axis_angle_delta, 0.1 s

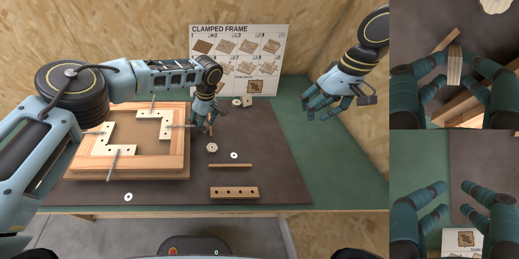R 449 -344 197, 0 1 -100, 0 100 1, 17, tips 19 -17 131, 19 17 132, -19 16 131, -19 -16 131. L 529 -36 56, 0 0 -100, -72 70 0, 20, tips 19 18 131, 19 -18 131, -19 -18 131, -19 19 131. Base. Head 0 52. Camera 129 -2 527, 61 0 -79, 0 -100 0

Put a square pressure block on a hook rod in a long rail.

right gripper: 1.8; index: 0.0 0.0 0.0; middle: 0.0 0.0 0.0; ring: 0.0 -0.1 0.0
left gripper: 0.0; thumb: 0.0 -0.3 0.0; index: 0.0 0.3 0.0; middle: 0.0 0.3 0.0; ring: 0.0 -0.4 0.0
base: 0.0 0.0 0.0
head: 0.1 0.0
